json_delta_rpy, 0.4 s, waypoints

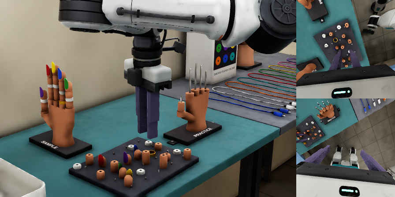R 370 45 348, 0 0 -100, 0 -100 0, 128. L 345 399 112, 1 -1 -100, -92 -40 0, 30. Camera -689 597 553, 93 -18 -32, -19 -98 0

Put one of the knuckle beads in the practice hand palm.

{"right": {"position": {"x": 0.0, "y": 0.2, "z": 0.0}, "rotation": {"roll": -0.1, "pitch": -0.1, "yaw": 0.0}}, "left": {"position": {"x": -31.7, "y": 22.4, "z": -35.8}, "rotation": {"roll": 0.8, "pitch": 0.5, "yaw": -1.8}}}
